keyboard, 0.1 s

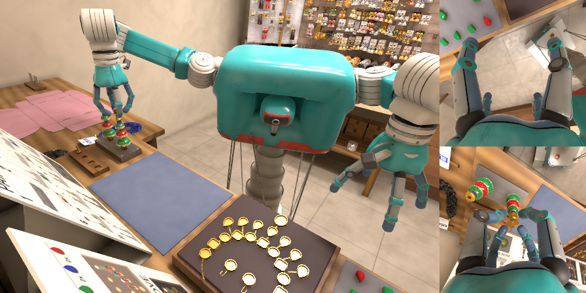R -278 287 637, 0 100 -1, 55 -1 -83, 29, tips 0 -22 123, 22 0 123, 0 21 123, -22 0 123. L 301 310 343, 0 100 1, -97 0 25, 126, tips 0 73 123, 73 0 123, 0 -73 123, -73 0 123. Base. Camera 431, 2 53 85, 100 -3 0

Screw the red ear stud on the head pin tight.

R> q11
